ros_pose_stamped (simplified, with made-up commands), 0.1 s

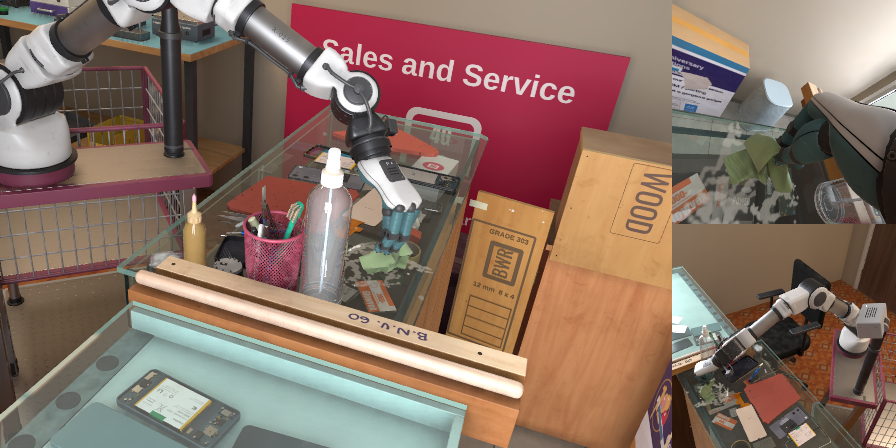R 900 400 957, 7 -7 -99, 97 26 5, 0, tips 13 42 126, 22 51 126, 4 50 127, -13 47 121. Camera 1604 -86 1441, -77 42 -48, 43 90 10
pose: {position: {x: 0.9004, y: 0.4001, z: 0.9573}, orientation: {x: 0.610, y: 0.791, z: -0.007, w: 0.050}}
gripper: {position: 0.0000}
thumb: {thumb_x: 0.0134, thumb_y: 0.0415, thumb_z: 0.1258}
index: {index_x: 0.0219, index_y: 0.0507, index_z: 0.1258}
middle: {middle_x: 0.0036, middle_y: 0.0500, middle_z: 0.1271}
ring: {ring_x: -0.0125, ring_y: 0.0467, ring_z: 0.1214}

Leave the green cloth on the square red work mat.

pose: {position: {x: 0.9045, y: 0.3966, z: 0.9385}, orientation: {x: 0.610, y: 0.791, z: -0.007, w: 0.050}}
thumb: {thumb_x: 0.0161, thumb_y: 0.0551, thumb_z: 0.1217}
index: {index_x: 0.0204, index_y: 0.0422, index_z: 0.1230}
middle: {middle_x: 0.0044, middle_y: 0.0440, middle_z: 0.1240}
ring: {ring_x: -0.0125, ring_y: 0.0465, ring_z: 0.1212}
